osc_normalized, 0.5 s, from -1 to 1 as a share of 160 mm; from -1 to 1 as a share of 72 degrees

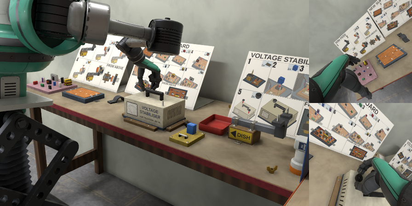R 555 -84 832, 1 2 -100, 95 -31 1, 31, tips 15 24 124, 24 70 125, 6 70 125, -10 41 65, -21 40 58. L 389 452 982, 0 0 -100, -100 0 0, 96, tips 15 12 123, 21 -106 124, 4 -106 125, -13 -107 122, -28 -104 102. Base. Camera -419 -915 1192, 73 60 -32, 64 -77 1

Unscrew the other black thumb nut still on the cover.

[-0.001, -0.002, 0.000, 0.009, 0.005, -0.822, 0.36, 0.000, 0.000, 0.000, 0.000, 0.000, 0.000, 0.000, 0.000, 0.000, 0.000, 0.000, 0.000, 0.006, 0.000, 0.004, 0.000, 0.000, 0.000, 0.000, 0.000, 0.000, -1.00, 0.000, 0.000, 0.000, 0.000, 0.000, 0.000, 0.000, 0.000, 0.000, 0.000, 0.000, 0.000, 0.000, 0.000, 0.000, 0.000, 0.000, 0.000]
